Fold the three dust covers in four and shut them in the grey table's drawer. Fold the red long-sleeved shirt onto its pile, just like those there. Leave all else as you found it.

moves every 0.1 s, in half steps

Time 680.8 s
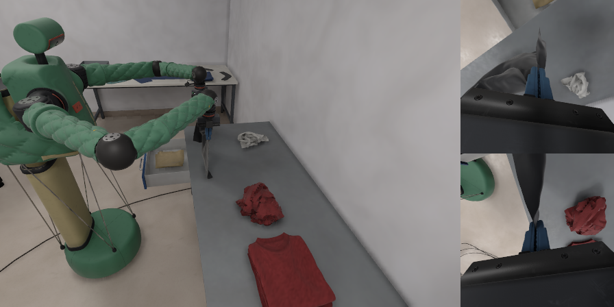C536 R481664505500600500598500522002e414610397 L460664596500600500550500586002e371629684

hold
hold
hold
hold
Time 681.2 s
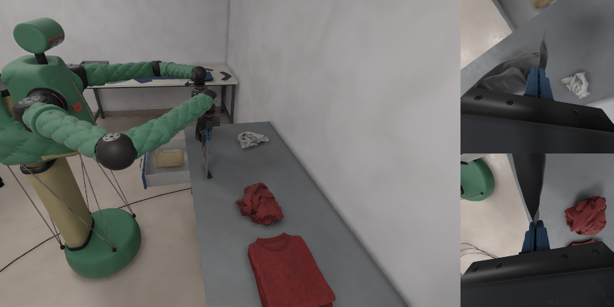C536 R481664505500600500598500522002e414610397 L460664596500600500550500586002e371629684

hold
hold
hold
hold
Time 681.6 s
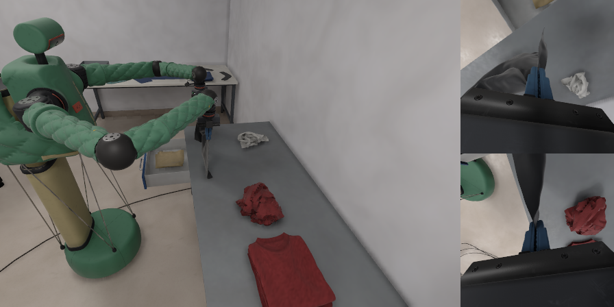C536 R481664505500600500598500522002e414610397 L460664596500600500550500586002e371629684

hold
hold
hold
hold
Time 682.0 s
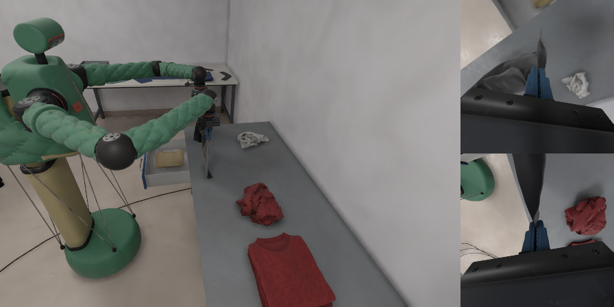C536 R481664505500600500598500522002e414610397 L460664596500600500550500586002e371629684

hold
hold
hold
hold
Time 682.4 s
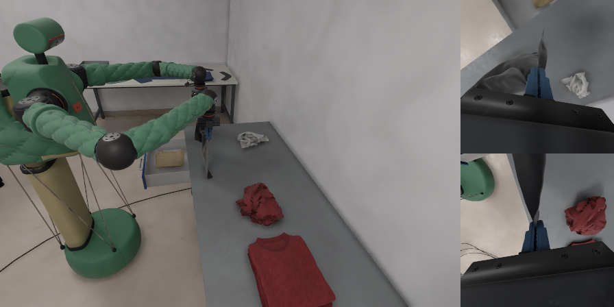C536 R481664505500600500598500522002e414610397 L460664596500600500550500586002e371629684

hold
hold
hold
hold
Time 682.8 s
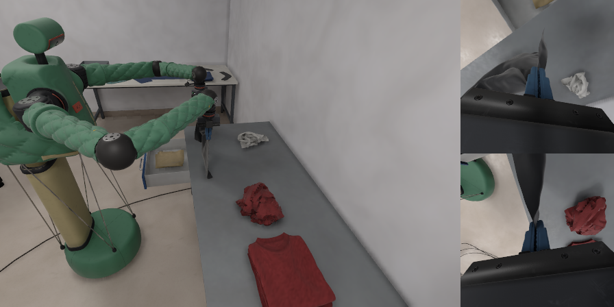C536 R481664505500600500598500522002e414610397 L460664596500600500550500586002e371629684

hold
hold
hold
hold
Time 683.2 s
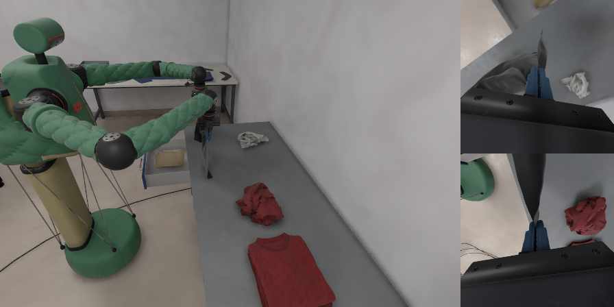C536 R481664505500600500598500522002e414610397 L460664596500600500550500586002e371629684

R502486507 L507506493500494500500
R509472514 L517518481500486500500
R520456523 L531534469500474500500
R526448528 L540542461499468499500
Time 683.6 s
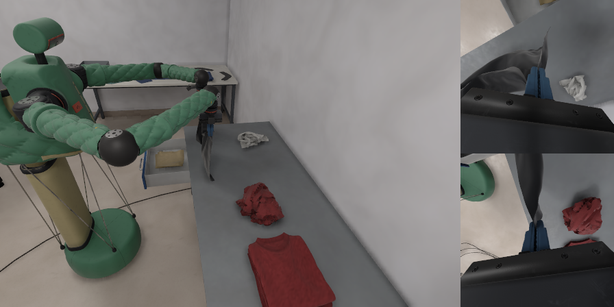C536 R484658508499600500598501522002e416608400 L465669591499600500539500592002e374631680

R527442535 L544548456500464497500
R527442532 L544548454501464499500
R526440534 L544548454501462499500e545526438
R526440531e524476557 L546544455499462499500e543524437
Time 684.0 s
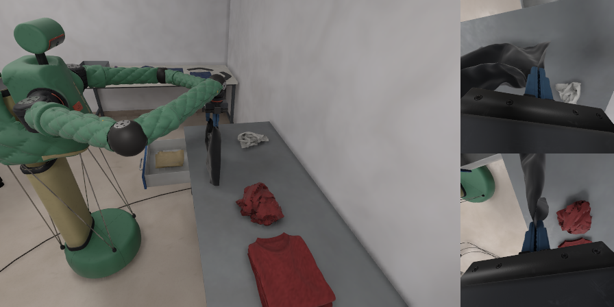C536 R490647515499600500598501522002e420604408 L475679582499600501514500599002e382636670

R524440533 L544544456499464499500
R527438532 L544546454499464499500
R527442532 L544548454501462499500
R527442532 L544548456501462499500
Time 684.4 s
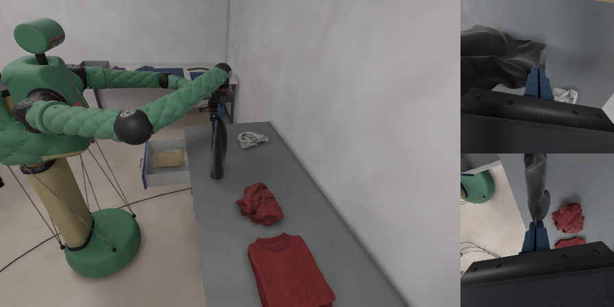C536 R496636521499600500598501522002e423598417 L485689573499600500487500599002e389641658

R527440532 L546548455500462497500
R527442532 L546546455500464497500
R527440532e519476568 L544546454499464499500e536526417
R526442531500500497500 L541544457499466499500e534522417
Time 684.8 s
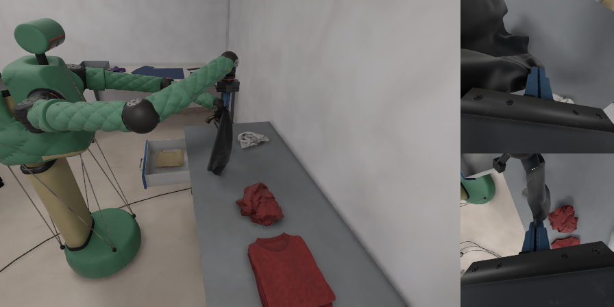C536 R503624527499600500598501522002e426593427 L495700563499600500462500593002e395646645

R519450527 L533534466500470497500
R512466519 L524524476501478499540
R505478512 L512512487501488499540
L501502496499496499540
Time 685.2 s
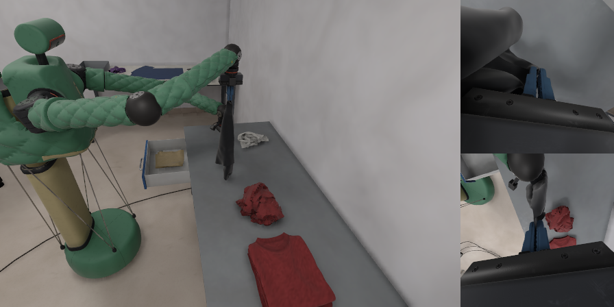C536 R506619530500600500598500522002e427589433 L499705558500600501450499587016e398648636

L497498500499500499539
L497496503
hold
hold
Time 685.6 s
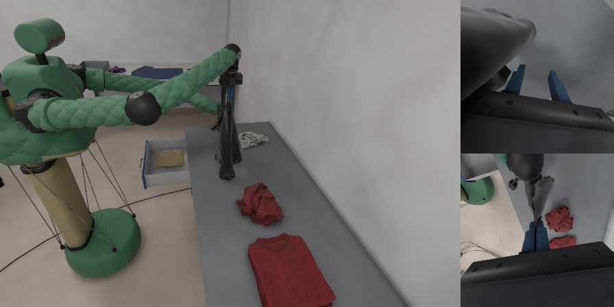C536 R506619530500600500598500522002e427589433 L499705558500600500450500587044e398649636

hold
L495486512500492500500
L491474525500482500500
L488458540500472500500
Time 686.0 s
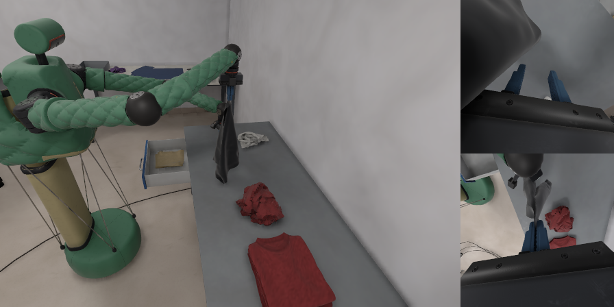C536 R506619530500600500598500522002e427589433 L499702561500600500443500582044e398648638

L484450550500464500500
L483448555500460500500e493482526
L485454553497462500500e490490526
L487464545490466502500e487504523
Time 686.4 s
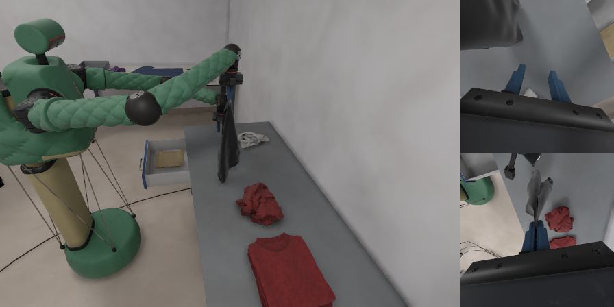C536 R506619530500600500598500522002e427589433 L496693572500600499424501565044e394645647

L486478533482472505500e485520519
L486492525473478506500e483532519
L487502518468482506500e481540518
L487510518465482506500
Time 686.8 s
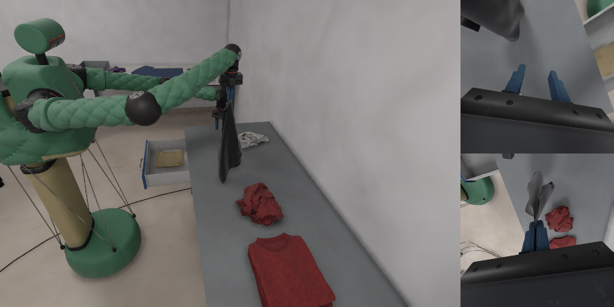C536 R506619530500600500598500522002e427589433 L494692576497598480414508551044e389649655

L487508515463482505500
L487508515463482505500
L488508513463482505500
L488508516463482505500
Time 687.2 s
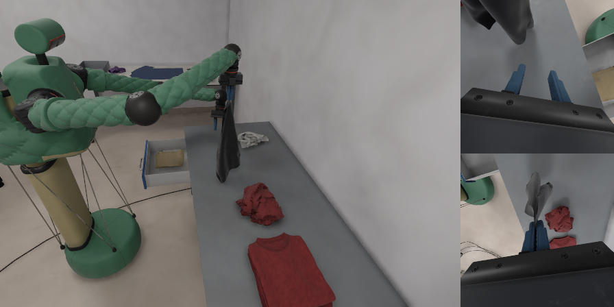C536 R506619530500600500598500522002e427589433 L492694579498589455408516536044e382660662

L488506513465482506500
L488506516465482506500
L489506515465482506500
L490506518465482506500
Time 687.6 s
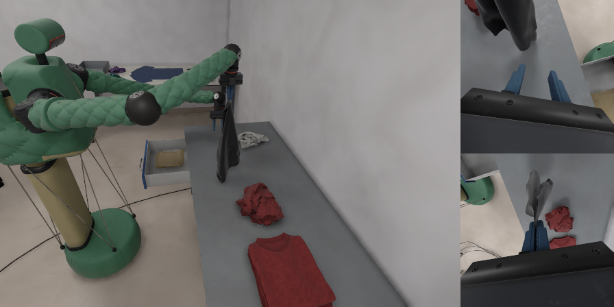C536 R506619530500600500598500522002e427589433 L490696582502576435404519519044e374670667

L491504516463482505500
L489504515463482505500
L490504518463482505500e469552499
L491504519465482506500
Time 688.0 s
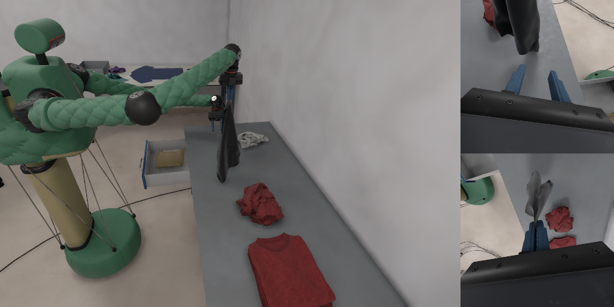C536 R506619530500600500598500522002e427589433 L489697586508557418402518502044e365681670

L491504519463482505500
L491504516463482505500
L491504519465482506500
L492502517466482505500
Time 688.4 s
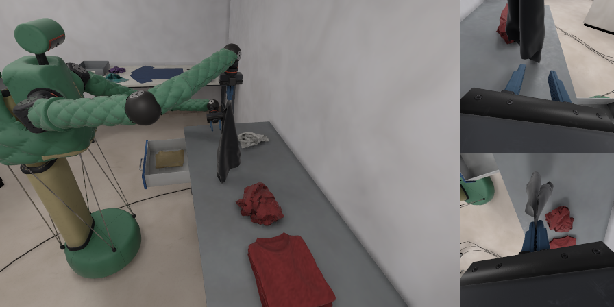C536 R506619530500600500598500522002e427589433 L487699590517536408402512486044e356692671

L491502519466482505500
L491502519463482505500
L493502520465482506500
L494504516472486504500
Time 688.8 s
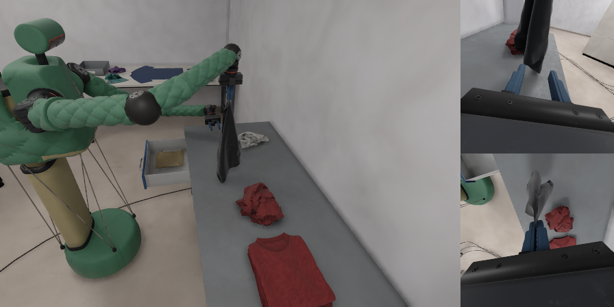C536 R506619530500600500598500522002e427589433 L486700594528515405404503472044e347704669

L495500512479490503500
hold
L497498500
hold
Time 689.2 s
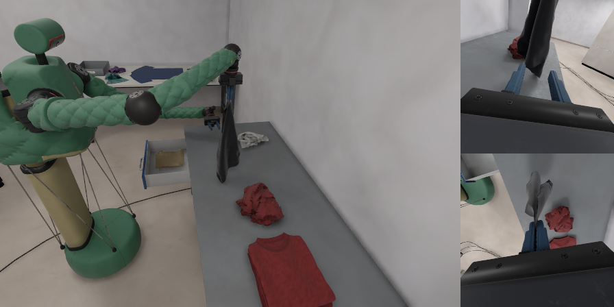C536 R506619530500600500598500522002e427589433 L486700595531508405405500469044e344708667

hold
hold
hold
L499496499
L498496496
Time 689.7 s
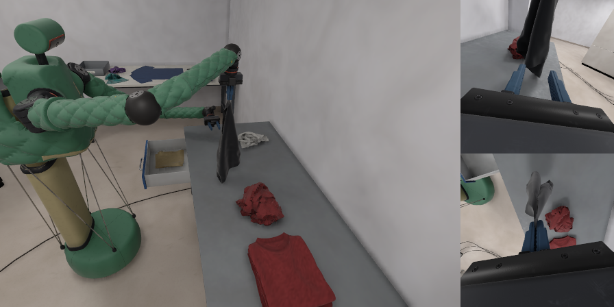C536 R506619530500600500598500522002e427589433 L486700595531508405405500469044e344708667

hold
hold
hold
R497486500500492500500 L500490497
R497474500500482500500 L501480496
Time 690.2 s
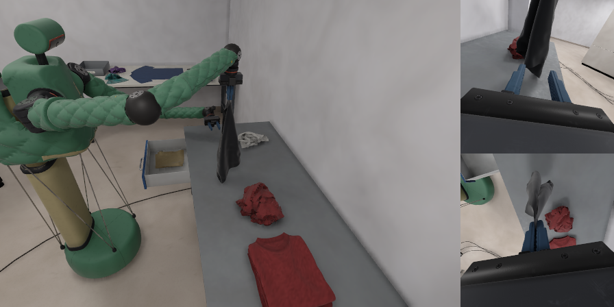C536 R506618530500600500597500523002e427589433 L486700595531508405405500469044e344708667

R496460499500472500500 L501468493e521486495
R497454497500466500500 L502462491e522484496
R496452499500462500500 L502458489e525484493
R497460500500460500500 L502458489e526486491
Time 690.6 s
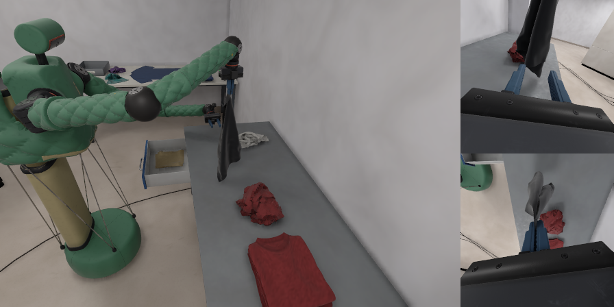C536 R506610530500600500589500545002e427586435 L487693593531508405405500469044e346705668

R497472500500462500500 L504460490e524486492
R497484500500460500500 L505458491e526486491
R496490502500460500500 L504458490e525486490
R496490502500460500500 L504456490e525486490
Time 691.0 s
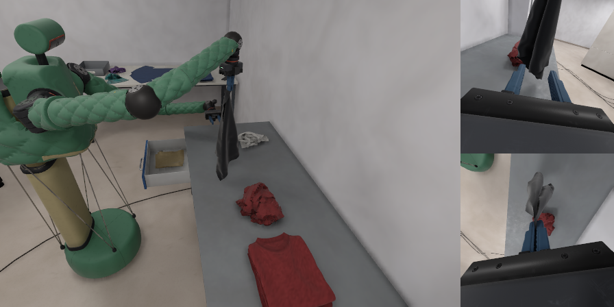C536 R506607531500600500573500568002e427585436 L488685591531508405405500469044e348702669

R496488502500460500500 L504458490e525484490
R496490502500462500500 L504458490e525484490
R496490502500460500500 L504458490e525484490
R496490502500462500500 L502460491e525484490
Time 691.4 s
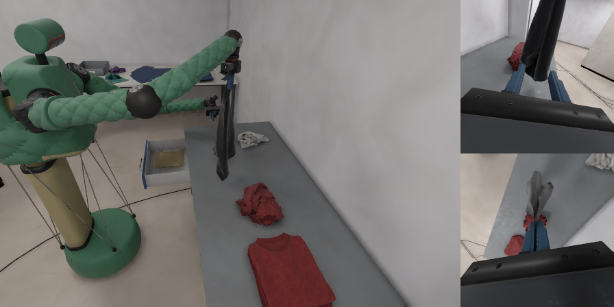C536 R506605531500600500552500585002e427585437 L489677589531508405405500469044e351699670

R496490502500460500500 L502466491
R497490503500460500500 L501474493
R497490503500460500500 L498484496
R496490502500460500500e507498528
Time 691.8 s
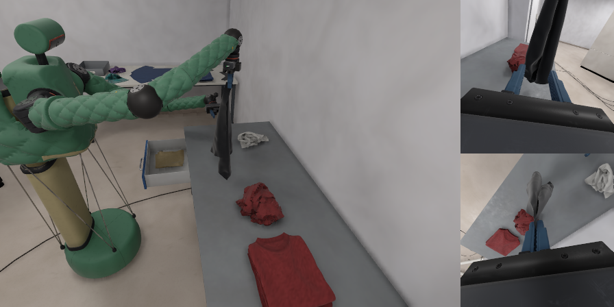C536 R506604532500600500526500597002e427585438 L490673588531508405405500469044e353697670

R496490502500462500500e501486523
R496488502500462500500e498478523
R496488502500460500500e501488525
R496490502500460500500e506502527
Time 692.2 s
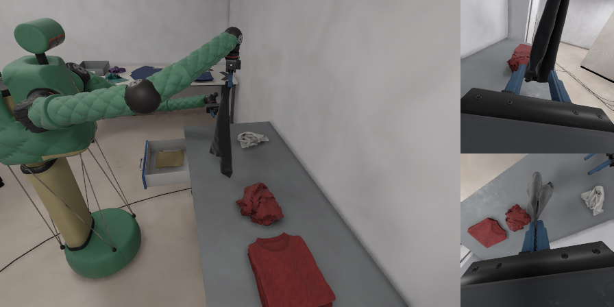C536 R505602533500600500498500600002e426581438 L490672588531508405405500469044e353697670

R496492502500462500500e509510526
R497494500500462500500e508512524
R496496499500460500500
R496496499500460500500
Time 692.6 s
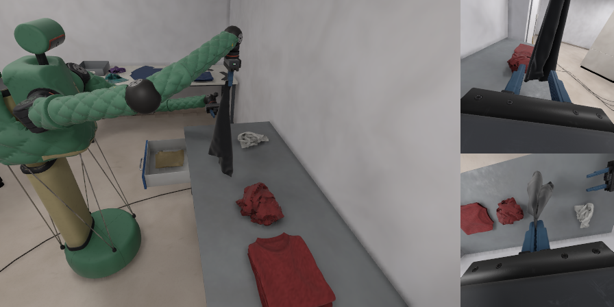C536 R505601533500600500471500596002e426581439 L490673588531508405405500469044e353697670

R496496499500460500500
R499496499500462500500
R499496499500462500500e505508521
R496498499500460500500
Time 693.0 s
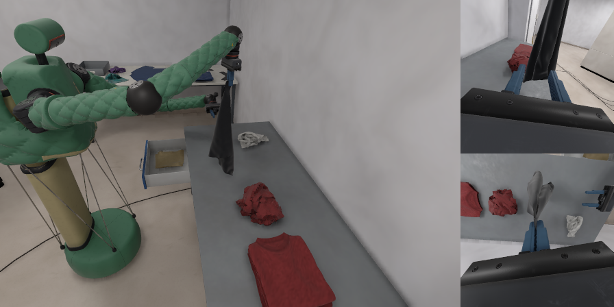C536 R505601533500600500446500584002e427582439 L490672588531508405405500469044e353697670

R496496499500460500500
R496496499500460500500
R497496500500462500500
R497498500500462500500
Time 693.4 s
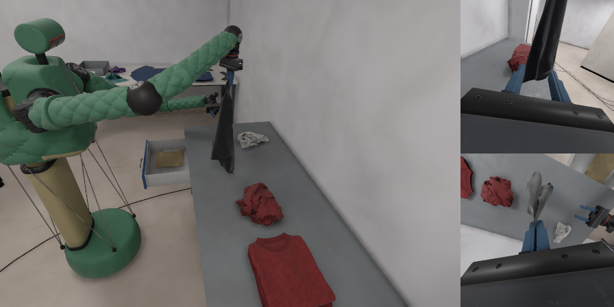C536 R505601533500600500424500566002e427583439 L490672588531508405405500469044e353697670

R497498497500460500500e507506522
R497496497501460499500e502490518
R496496499501462499500e498480517
R496496499500462500500
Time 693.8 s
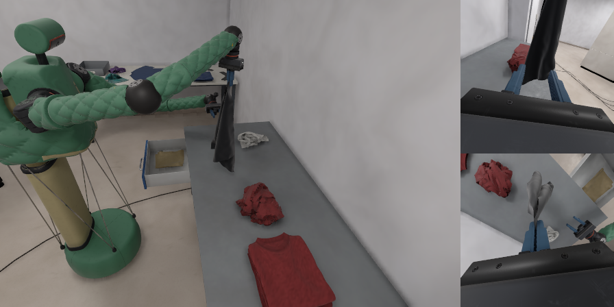C536 R505601533500600500409500542002e426580439 L490672588531508405405500469044e353697670

R496496499500462500500
R497498500500460500500
R499498499500460500500
R499496499500462500500e507508522
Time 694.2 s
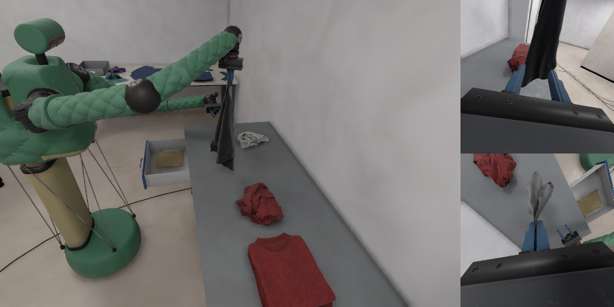C536 R505601533500600500401500515002e426581439 L490672588531508405405500469044e353697670

R497496497500470500500
R496494499500476500500
hold
hold
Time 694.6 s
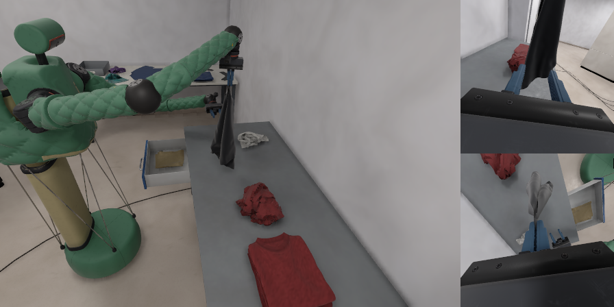C536 R505601533500600500400500498002e426581439 L490672588531508405405500469044e353697670

hold
hold
hold
R496496496
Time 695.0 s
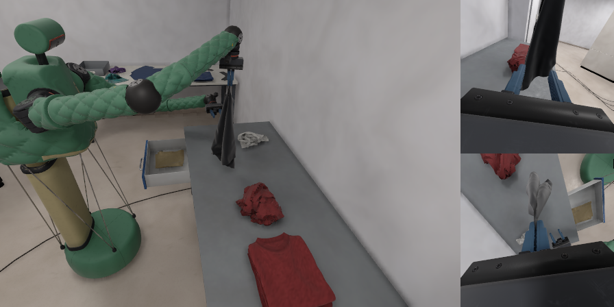C536 R505601533500600500400500498002e426581439 L490672588531508405405500469044e353697670

hold
hold
hold
hold
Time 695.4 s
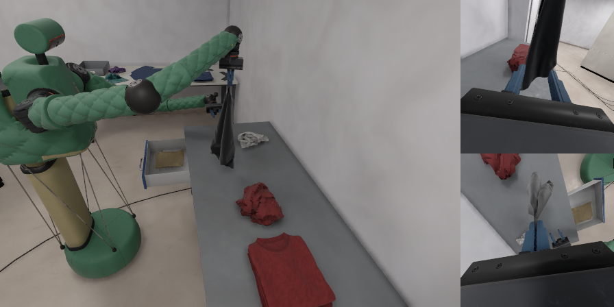C536 R505601533500600500400500498002e426581439 L490672588531508405405500469044e353697670

hold
hold
hold
hold
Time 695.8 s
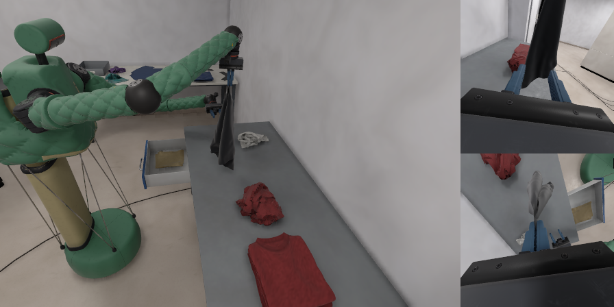C536 R505601533500600500400500498002e426581439 L490672588531508405405500469044e353697670

hold
hold
hold
hold
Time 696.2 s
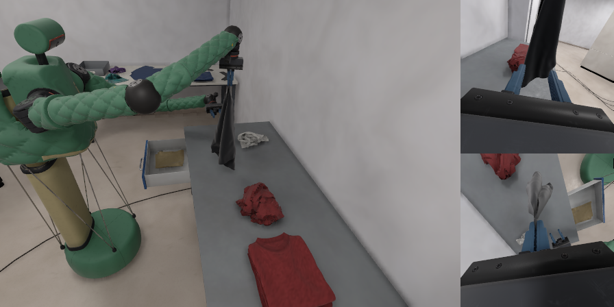C536 R505601533500600500400500498002e426581439 L490672588531508405405500469044e353697670

hold
hold
hold
hold
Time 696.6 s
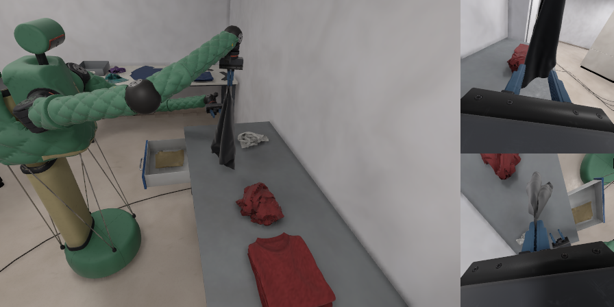C536 R505601533500600500400500498002e426581439 L490672588531508405405500469044e353697670

hold
hold
hold
hold
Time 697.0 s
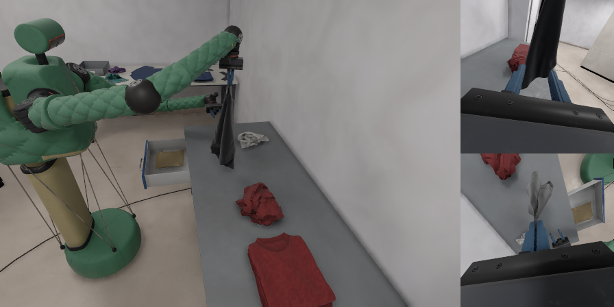C536 R505601533500600500400500498002e426581439 L490672588531508405405500469044e353697670

hold
hold
L499498499
R497498497500506500500 L498502496
R497498497500516500500 L498508493
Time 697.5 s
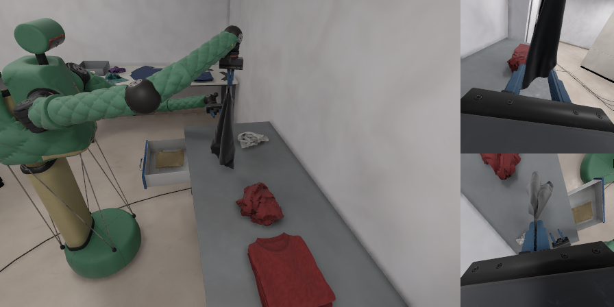C536 R505601533500600500400500500002e426581439 L490673588531508405405500469044e353697670

R499496499500526500500 L499518489
R497496500500534500500 L499524486
R496496499500538500500e504502520 L498526485
R496498499500540500500 L499528486
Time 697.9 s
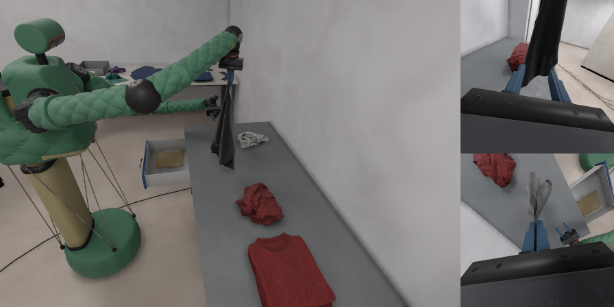C536 R505601533499600500402500522002e426581439 L490678585531508405405500469044e353699668

R496496499500540500500 L499528486
R497498500500540500500 L499526486
R497498500500538500500e504498522 L499526486
R497498500500538500500 L499526486
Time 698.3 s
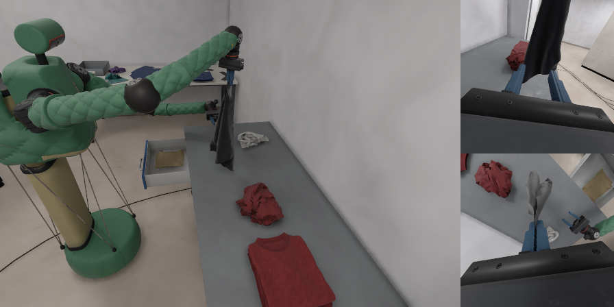C536 R505601533499600500412500548002e426580439 L491684583531508405405500469044e352702665

R496496499500538500500 L498528485
R496496499500540500500 L498526485
R497496497500540500500 L498526485
R499496499500540500500 L499526486
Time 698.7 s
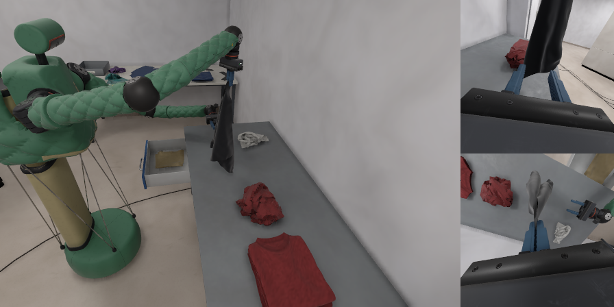C536 R505601532499600500429500570002e425579438 L491690580531508405405500469044e352705662

R497496500500538500500 L499520489
R496496502499538499500e504500522 L500514492
R496496499499538499500
R496494499501538499500
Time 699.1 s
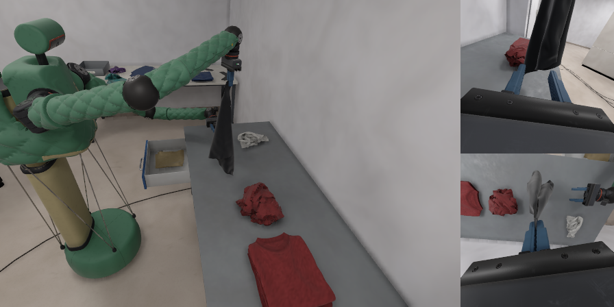C536 R505601532500600499451501587002e425577438 L491694578531508405405500469044e352707661

R496496499501538499500
R497498500500538500500
R497498500500540500500e507500525
R497498500500540500500
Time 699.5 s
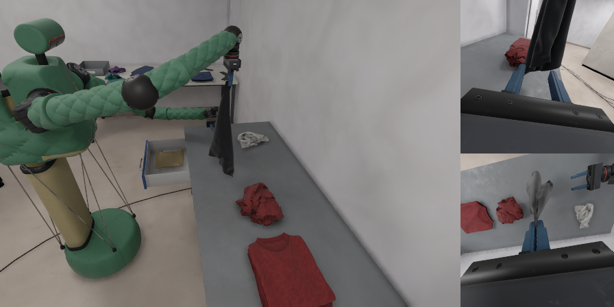C536 R505601532500600500476500597002e425577438 L491694578531508405405500469044e352707661

R496496499500538500500
R497496500500538500500
R497496500500538500500
R497496500500538500500e506500524
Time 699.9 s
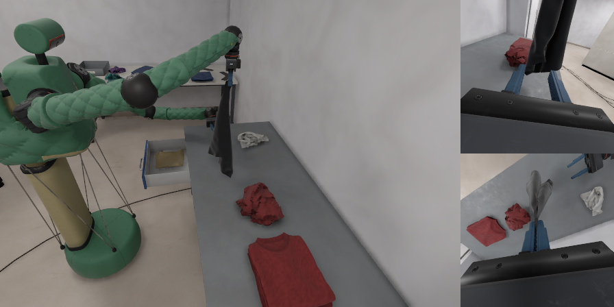C536 R505601532500600500504500600002e424576438 L491694578531508405405500469044e352707661

R496496499500538500500
R496496499500540500500
R494496500500540500500
R497496500501540499500
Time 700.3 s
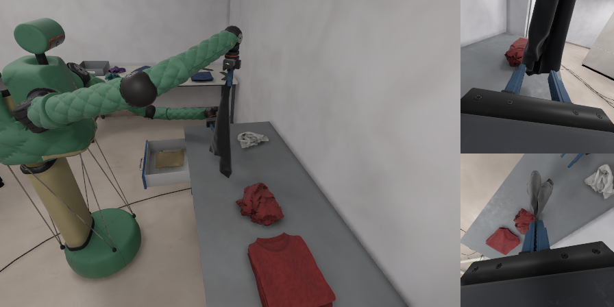C536 R505601532500600499532501595002e424575438 L491694578531508405405500469044e352707661

R497496500501538499500e507502522
R497498500500538500500
R497496500500530500500
R497498500500522500500
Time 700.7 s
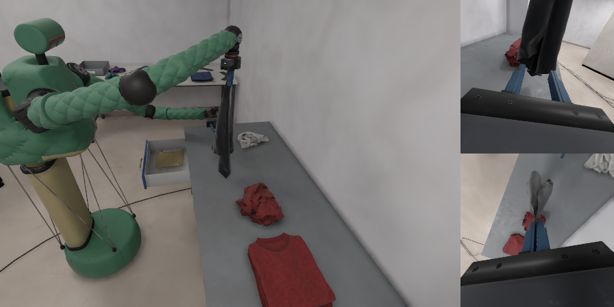C536 R505601533500600500554500584002e423573438 L491694578531508405405500469044e352707661

R496496499500512500500
hold
hold
hold
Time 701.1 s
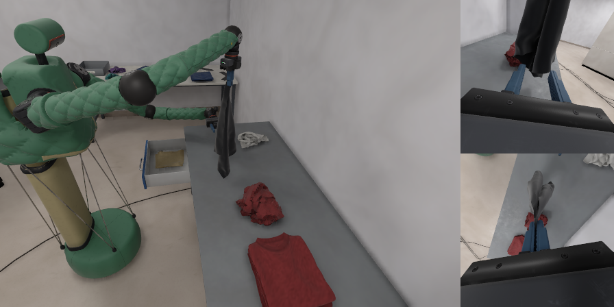C536 R505601532500600500559500581002e423573438 L491694578531508405405500469044e352707661

hold
hold
hold
hold
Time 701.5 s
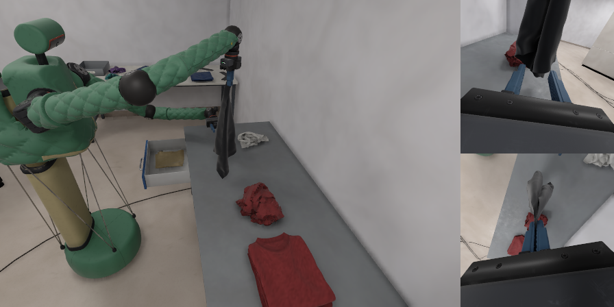C536 R505601532500600500559500581002e423573438 L491694578531508405405500469044e352707661

hold
hold
hold
hold
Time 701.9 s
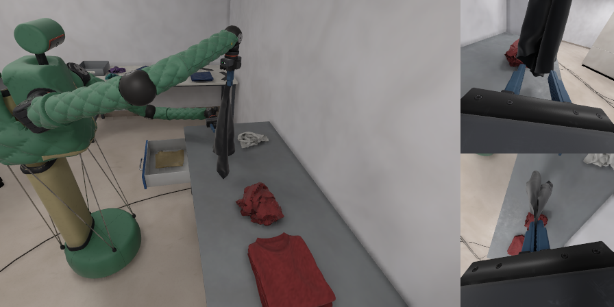C536 R505601532500600500559500581002e423573438 L491694578531508405405500469044e352707661

hold
hold
hold
hold
